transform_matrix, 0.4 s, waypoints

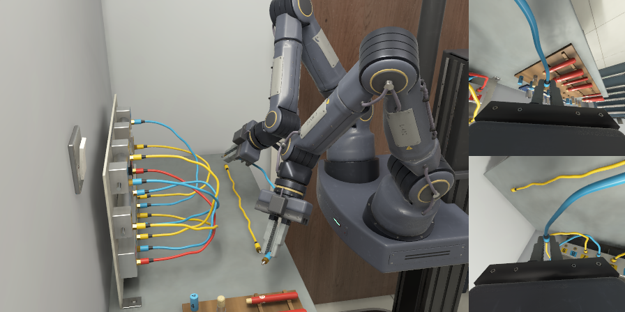R 424 -152 159, 50 -60 -62, 34 80 -49, 11. L 397 229 108, 39 45 -80, -74 68 1, 11. Base. Camera 617 1055 727, -15 -89 -42, -99 17 0
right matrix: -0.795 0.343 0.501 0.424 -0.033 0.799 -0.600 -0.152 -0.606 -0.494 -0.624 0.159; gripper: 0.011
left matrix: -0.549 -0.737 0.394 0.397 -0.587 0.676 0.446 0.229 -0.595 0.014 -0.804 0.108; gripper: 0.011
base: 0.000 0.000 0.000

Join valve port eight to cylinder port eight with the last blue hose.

right matrix: -0.709 0.003 0.705 0.515 -0.475 0.736 -0.482 -0.092 -0.520 -0.677 -0.521 0.149; gripper: 0.000
left matrix: -0.642 -0.569 0.514 0.443 -0.483 0.821 0.306 0.238 -0.596 -0.052 -0.801 0.106; gripper: 0.000
